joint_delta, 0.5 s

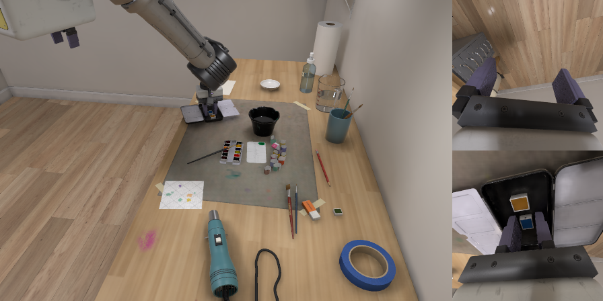R joints 37 17 -67 62 43 -70 -6, 506 -132 14, 0 0 -100, -75 66 0, 26. L joints -10 56 0 114 55 -94 20, 348 458 223, 0 0 -100, 0 100 0, 94. Torso joints 576. Base. Camera -358 -766 635, 67 43 -61, 54 -84 0

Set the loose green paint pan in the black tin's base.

R501636519730537402561514 L500499499500499501500500 T501 B500500500
